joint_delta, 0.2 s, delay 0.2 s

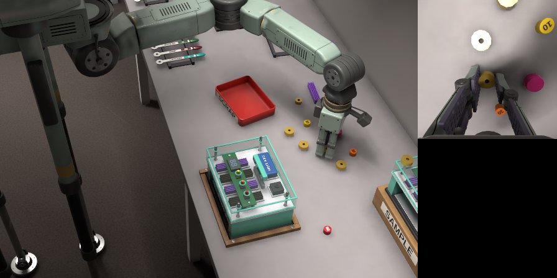R joints -11 94 90 80 86 91 -27, 746 -290 23, -1 0 -100, 67 75 0, 23. Torso joints 618. Base. Camera 164 -1179 1135, 20 65 -73, 96 -29 0

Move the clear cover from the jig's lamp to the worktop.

R498499501505503497518513 B500500500
